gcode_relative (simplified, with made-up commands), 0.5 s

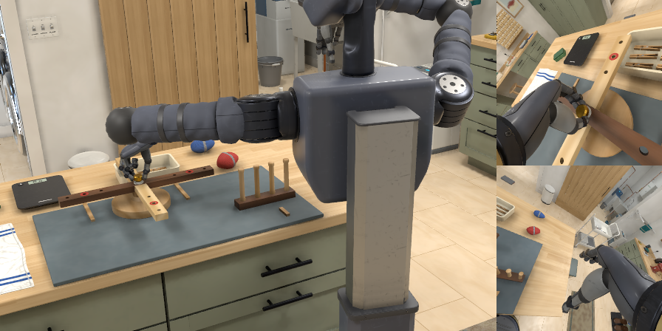R 466 -45 1353, 0 0 -100, 100 0 0, 96, tips 15 -12 123, 21 106 124, 4 106 125, -13 107 122, -28 104 102. L 530 528 1016, -1 0 -100, -34 -94 0, 21, tips 16 -27 124, 24 -63 125, 6 -64 125, -10 -40 59, -21 -40 54. Base. Camera -1292 456 1771, 91 -13 -38, -16 -99 -5

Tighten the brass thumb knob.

T2 G91 G1 X-0.1 Y-1.3 Z-0.7 A-0.3 B-0.1 C-50.9 S6.2
T2 M100 (ring) 0.1 -0.8 -1.4
T2 M100 (little) -0.4 -1.4 -2.0
